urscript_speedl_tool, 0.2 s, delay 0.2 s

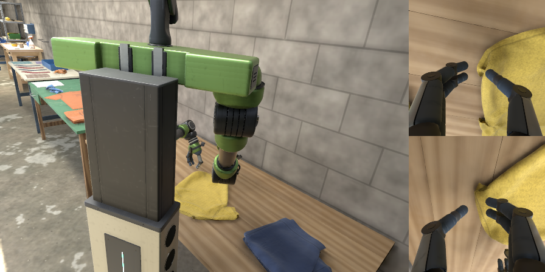R 188 781 1341, 0 100 1, -58 1 -82, 32, tips 0 -25 145, 12 24 146, -12 24 146. L -4 787 1389, 3 100 8, 72 3 -69, 31, tips 0 24 145, 12 -24 147, -12 -24 147. Base. Camera 850, 3 39 92, 100 -7 0

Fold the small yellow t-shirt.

speedl(in_tool([-0.006, -0.008, 0.048, -0.07, 0.02, -0.04]), a=5) # right
rq_move(190) # right
set_thumb([0.000, 0.000, 0.000]) # right
set_index([0.000, 0.000, 0.000]) # right
set_middle([0.000, 0.000, 0.000]) # right
speedl(in_tool([0.001, 0.000, 0.043, 0.00, -0.02, -0.02]), a=5) # left
rq_move(192) # left
set_thumb([0.000, 0.000, 0.000]) # left
set_index([0.000, 0.000, 0.000]) # left
set_middle([0.000, 0.000, 0.000]) # left
set_base([0.000, 0.000, 0.00])
